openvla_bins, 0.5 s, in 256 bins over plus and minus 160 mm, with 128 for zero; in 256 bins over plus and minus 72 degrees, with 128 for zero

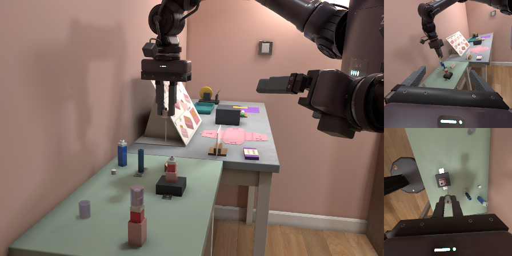R -63 -43 839, -3 97 24, -97 -9 24, 17. L 159 -44 537, -43 -10 90, 85 30 44, 110. Base. Camera 359, 3 -97 -24

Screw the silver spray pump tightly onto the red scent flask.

141 151 117 128 113 125 1 128 128 128 128 128 128 255 128 128 128
